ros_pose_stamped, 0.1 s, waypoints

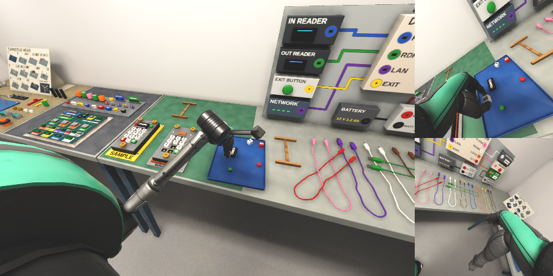R 289 -397 363, -1 1 -100, 94 -34 -1, 96, tips 15 -12 123, 21 106 124, 4 106 125, -13 107 122, -28 104 102. L 487 227 85, 7 -5 -100, -94 -34 -5, 5, tips 15 -33 124, 16 -61 125, 6 -44 65, -10 -41 57, -22 -41 52. Base. Camera 96 48 505, 64 43 -64, 54 -84 -3
right_pose: {position: {x: 0.2885, y: -0.3973, z: 0.3626}, orientation: {x: -0.817, y: -0.576, z: 0.002, w: 0.006}}
right_gripper: {position: 0.0960}
right_thumb: {thumb_x: 0.0150, thumb_y: -0.0120, thumb_z: 0.1231}
right_index: {index_x: 0.0211, index_y: 0.1057, index_z: 0.1242}
right_middle: {middle_x: 0.0040, middle_y: 0.1063, middle_z: 0.1253}
right_ring: {ring_x: -0.0125, ring_y: 0.1067, ring_z: 0.1216}
right_little: {little_x: -0.0281, little_y: 0.1044, little_z: 0.1022}
left_pose: {position: {x: 0.4867, y: 0.2266, z: 0.0846}, orientation: {x: -0.818, y: 0.574, z: -0.042, w: 0.001}}
left_gripper: {position: 0.0048}
left_thumb: {thumb_x: 0.0152, thumb_y: -0.0331, thumb_z: 0.1238}
left_index: {index_x: 0.0161, index_y: -0.0613, index_z: 0.1249}
left_middle: {middle_x: 0.0061, middle_y: -0.0445, middle_z: 0.0655}
left_ring: {ring_x: -0.0098, ring_y: -0.0411, ring_z: 0.0571}
left_little: {little_x: -0.0215, little_y: -0.0406, little_z: 0.0519}
base: {forward: 0.0000, left: 0.0000, turn_left: 0.000}

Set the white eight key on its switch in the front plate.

right_pose: {position: {x: 0.2889, y: -0.3980, z: 0.3625}, orientation: {x: -0.816, y: -0.578, z: 0.006, w: 0.005}}
left_pose: {position: {x: 0.4772, y: 0.2718, z: 0.0854}, orientation: {x: -0.708, y: 0.703, z: -0.061, w: -0.014}}
left_gripper: {position: 0.0000}
left_thumb: {thumb_x: 0.0162, thumb_y: -0.0453, thumb_z: 0.1196}
left_index: {index_x: 0.0174, index_y: -0.0496, index_z: 0.1208}
left_middle: {middle_x: 0.0061, middle_y: -0.0444, middle_z: 0.0635}
left_ring: {ring_x: -0.0099, ring_y: -0.0412, ring_z: 0.0564}
left_little: {little_x: -0.0212, little_y: -0.0408, little_z: 0.0516}
base: {forward: 0.0001, left: 0.0004, turn_left: 0.000}
